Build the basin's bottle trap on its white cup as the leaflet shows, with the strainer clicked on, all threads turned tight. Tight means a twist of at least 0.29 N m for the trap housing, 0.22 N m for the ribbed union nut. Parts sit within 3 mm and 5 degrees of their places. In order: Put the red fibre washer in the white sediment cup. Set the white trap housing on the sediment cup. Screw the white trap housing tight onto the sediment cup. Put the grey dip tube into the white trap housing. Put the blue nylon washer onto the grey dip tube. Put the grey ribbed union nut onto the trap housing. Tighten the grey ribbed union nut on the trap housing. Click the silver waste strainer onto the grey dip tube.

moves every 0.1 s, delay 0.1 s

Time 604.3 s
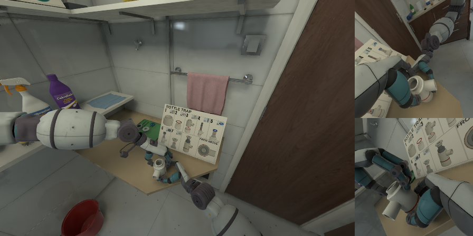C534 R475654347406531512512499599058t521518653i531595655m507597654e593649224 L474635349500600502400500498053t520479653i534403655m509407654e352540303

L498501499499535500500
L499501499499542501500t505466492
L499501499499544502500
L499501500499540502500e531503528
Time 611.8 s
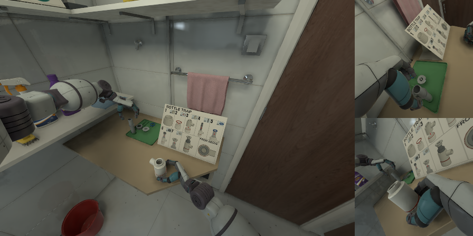C534 R475654347406531513513499599058t521519653i530596655m506598655e591650223 L410619435499600500406499466070t522487653i534397655m509397654e372544321

hold
hold
L500508502500499499500t500498500i500503500m500503500
L500516503t500496500i500505500m500505500
L500523502t500496500i500505500m500505500
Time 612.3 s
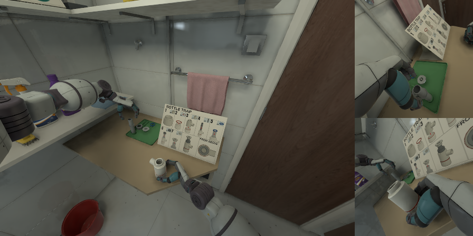C534 R475654348406531513513499599058t521519653i530596655m506598655e591650223 L410621436500600500406500465067t522486654i534399655m509399654e373546322

L501525501t500496500i500505500m500505500
L500523501t500496500i500505500m500505500e505509503
L501518500t499496500i500505500m500505500e504506502
L500509500t499496500i500505500m500505500
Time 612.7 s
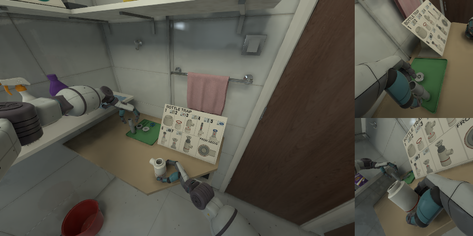C534 R475654347406531513513499599058t522519653i530596655m506598655e591650223 L410630436500600500406500465057t522482654i534404655m509404654e375550323

L500503500t500496500i500505500m500505500
Lt500495500i500505500m500505500
Lt500495500i500505500m500505500
Lt500495500i500505500m500505500
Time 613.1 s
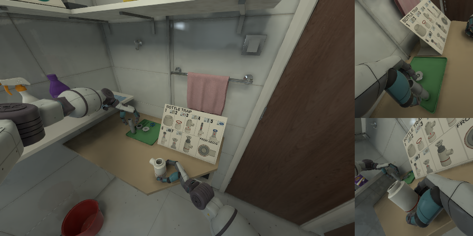C534 R475654347406531513513499599058t522519653i530596655m506598655e591650223 L410632436500600500406500465044t521476654i534412655m509412654e375551323

Lt500495500i500505500m500505500
Lt500495500i500505500m500505500
Lt500494500i500505500m500505500
Lt500494500i500505500m500505500
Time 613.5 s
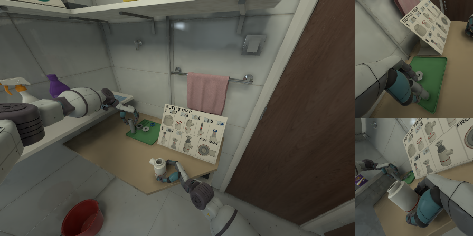C534 R475654347406531513513499599058t522519653i530596655m506598655e591650223 L410632436500600500406500465033t522471654i534417655m509417655e375551323

Lt500494500i500505500m500505500
Lt500499500i500501500m500505500
Lt500496499i500502499m500501499
Lt501488497i499505498m500503498
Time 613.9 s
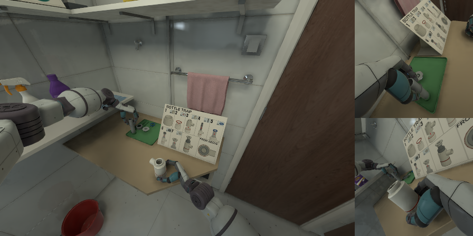C534 R475654347406531513513499599058t522519653i530596655m506598655e591650223 L410632436500600500406500465026t521468654i534421655m509422655e375551323

Lt501484496i499507498m500505497
hold
L500499500
R500501500 L500490500m499506498
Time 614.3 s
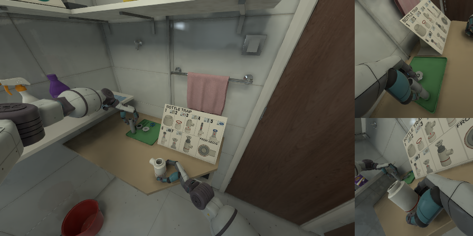C534 R475654347406531513513499599058t522519653i530596655m506598655e591650223 L410632436500600500406500465023t522466653i534421654m509422654e375551323

R500502500 L501479499
R500502500500499500500 L509477487500501499500
R500503500 L520483472500503499500e473483481
R500504500 L526489462500504499500t501486497i498508498e469484476
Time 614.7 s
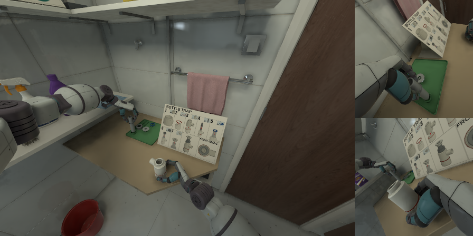C534 R474655347406531512512499599058t522519653i530596655m506598655e592649224 L413625432500600500406500466023t521465653i534421655m509422654e368545318

R500504500 L530490458499505499500t502484496i498509498m500507498e472488476
L532492456499505499500t502482495m500508497e475489477
R500504500 L532491456499505498500i499510497e478490479
L532489456499505498500e482491482
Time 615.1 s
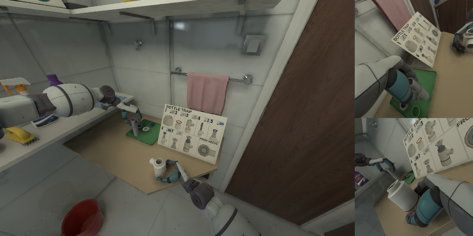C534 R475655348406530512512499599058t523519653i530596655m507598655e592649224 L426620415500600501404501472023t522465653i534421655m509423654e357540309

L532488456499506498500e484493483
L532487457499506498500e486493484
L531487457499505499500e488493486
L531484458499505499500e491492489
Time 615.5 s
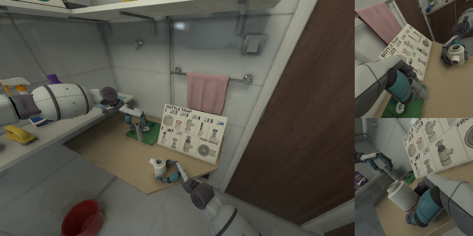C534 R475654347405530512512499599058t523519653i530597655m507598655e592649224 L437616398502600501402502479022t522465653i534422655m509423654e352537303

L531484457498505499500e492493490
L530484457498505498500e493495491
L530483459499505498500e494494492
L530483458499505499500e496494494
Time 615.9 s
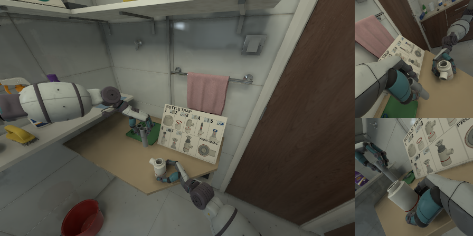C534 R474654347406530512512499599058t523519653i530597655m507598655e592649224 L450608380503600500401503486022t522465653i534422655m509423654e348534298

L531482458499505499500e498492496
L531482459499505499500e499492498
Re503498502 L530485459499505499500e500494500
Re503497503 L526491464499505499500e501496501
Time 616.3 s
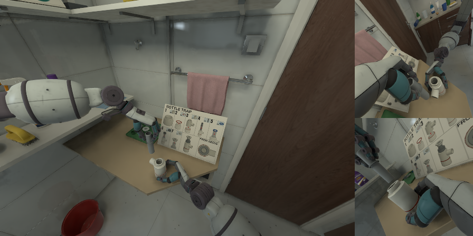C534 R475654347406530512512499599058t523519653i530597655m507598655e592649224 L463601361503600500400503493022t522465653i534422655m509423654e346530296

Re501497501 L521497472499504499500e502497502
L512506483e502501503
R500504500499499499500 L504506495499501499500
L500505501
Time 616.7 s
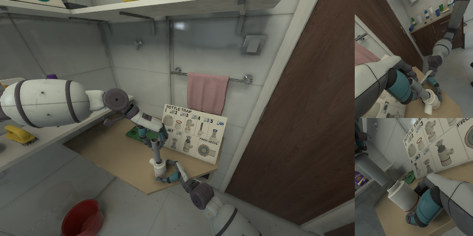C534 R474655347406530512512499599058t523519653i530597655m507598655e593649225 L472599349504600499400504498022t522465653i534422655m509423654e347529297

hold
R500504500
hold
hold
hold
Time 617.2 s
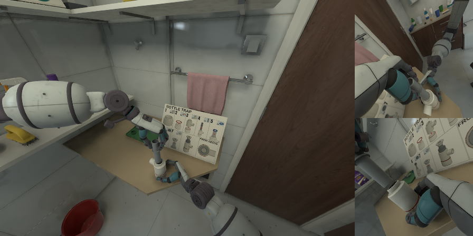C534 R475654347406531511512499599058t523519653i530597655m507598655e594649225 L472600349504600498400504498022t522465653i534422655m509423654e347530297

hold
L499501501
hold
L500500501
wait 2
L502502502
L504504502
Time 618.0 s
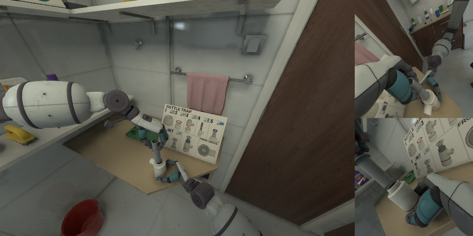C534 R475654347406531511512499599058t523519653i530597655m507598655e594649225 L472601349504600498400504498022t522465653i534422655m509423654e347530297

hold
L501502501
hold
Rt500536491
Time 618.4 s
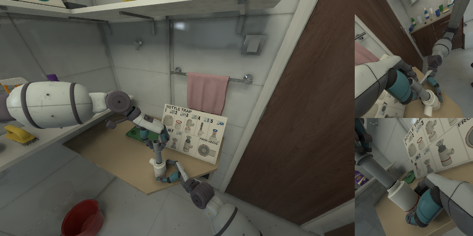C534 R474654347406531511512499599058t523519653i530597655m507598655e594649225 L473602349504600498400504498022t522465653i534422655m509423654e348530298

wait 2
L500501500
L500503500
L500505500
L500506500
L500506500
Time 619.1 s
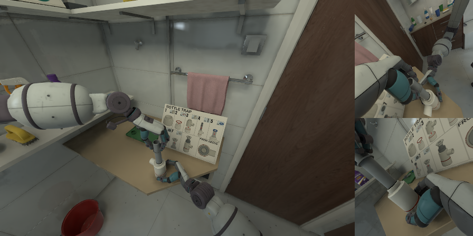C534 R475654347406531511512499599058t523519653i530597655m507598655e594649225 L473603349504600498400504498022t522465653i534422655m509423654e348531298

L500505501500500499500
L500503501
hold
hold
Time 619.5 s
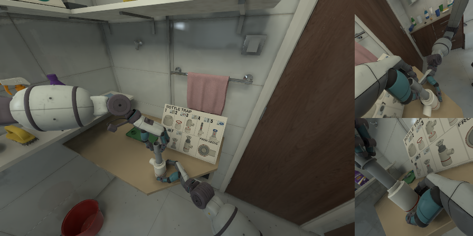C534 R475654347406531511512499599058t523519653i530597655m507598655e594649225 L473605349505600498400505499022t522465653i534422655m509423654e348532298

L500507500
L500514501
L500520501e502504503
L500523500e502504503
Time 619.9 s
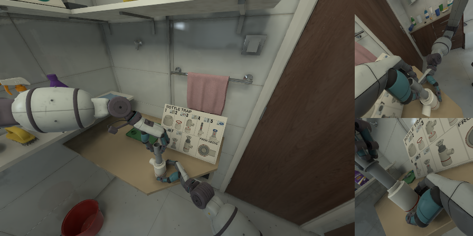C534 R475654347406531511512499599058t523519653i530597655m507598655e594649225 L473609349505600498400505498022t522465653i534422655m509423654e348533299

L500525500
L500525500
Rt499536491 L500522501
L500518501
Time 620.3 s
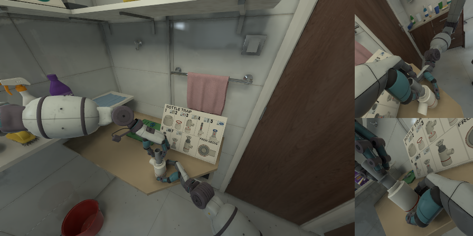C534 R475655348406531511512499599058t523519653i530597655m507598655e594649225 L474618349505600498400505499022t522465653i534422655m509423654e349536300

L499514500
L499509500
L500505501
L500502501
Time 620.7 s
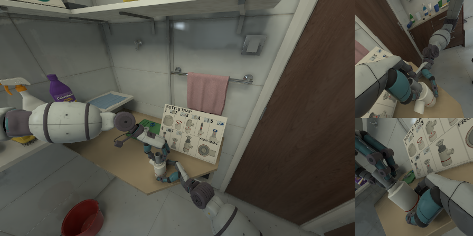C534 R475655348406531511512499599058t523519653i530597655m507598655e594649225 L473624349505600498400505499022t522465653i534422655m509423654e350539301

hold
hold
Lt501491498i499505498m500504498
L500501501500499500500t500501500i500501500m500501500
Li500499500m500499500
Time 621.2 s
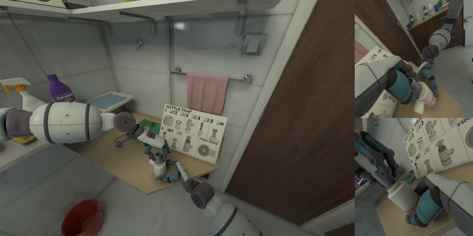C534 R475655348406531511512499599058t523519653i530597655m507598655e594649226 L474624349505600498400505498024t522466653i534421655m509422654e350539301

L499500501500499500500
L499492501t500500499i500499500m500499500e498493498
L500482500t500501500i500499500m500499500e499490498
L501475500t500505500i500495500m500495500e498489497
